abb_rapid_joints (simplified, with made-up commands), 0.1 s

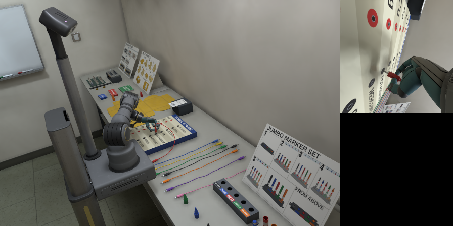R joints -54 74 30 65 96 -96 -105, 351 352 70, 14 -80 -58, 98 17 0, 3, tips 15 28 90, 15 48 92, 5 38 52. Torso joints 586. Base. Camera -114 -1189 981, 31 84 -45, 90 -41 -14
MoveAbsJ [-53.9,74.4,29.8,64.6,96.1,-96.2,-104.8], v10, fine, tool0;
g_MoveTo 2.7;
Set_thumb [14.8,27.5,90.2];
Set_index [15.3,47.7,91.6];
Set_middle [5.3,38.0,52.1];
Set_torso [586.1];
Set_base [0.0,0.0,0.0];

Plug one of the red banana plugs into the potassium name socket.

MoveAbsJ [-54.1,75.1,29.6,63.9,96.0,-96.0,-104.8], v30, fine, tool0;
g_MoveTo 0.4;
Set_thumb [15.8,34.3,87.6];
Set_index [16.4,41.3,88.4];
Set_middle [5.3,38.0,52.0];
